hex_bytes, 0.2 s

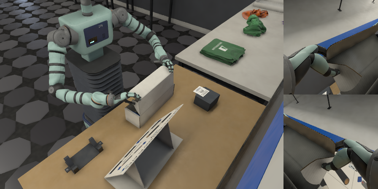R -40 714 697, 86 52 1, 51 -84 -16, 48, tips 12 13 104, 18 73 105, 4 74 105. L 160 713 939, 11 50 -86, -26 85 46, 48, tips 12 -12 104, 18 -72 105, 4 -73 105. Base. Camera 1705, -1 69 72, 100 1 0

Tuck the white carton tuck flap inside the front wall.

804803808800800800BE07F77FB8057FD7EA7FC8017DD7F67F580B7FC7F08CD8083E88058377F67FE7DA80080D7DA800800800800
